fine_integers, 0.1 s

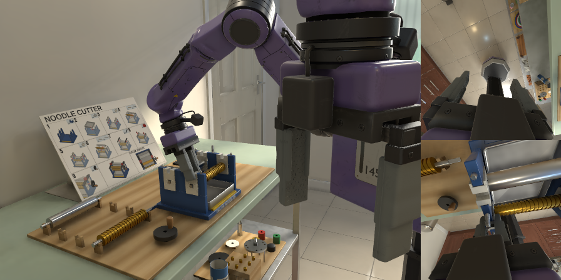R 321 -452 129, -19 31 -93, -85 -53 0, 19. L 461 158 318, 0 0 -100, 0 -100 0, 94. Base. Camera 673 349 456, -44 -86 -26, -89 46 -4
32098,-45199,12875,-25535,14188,4719,1890,46122,15774,31753,31410,21,4,9400,0,0,0

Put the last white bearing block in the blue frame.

32103,-45199,12856,-25535,14184,4719,3990,46124,15762,31754,31411,20,5,9400,-3,5,-4
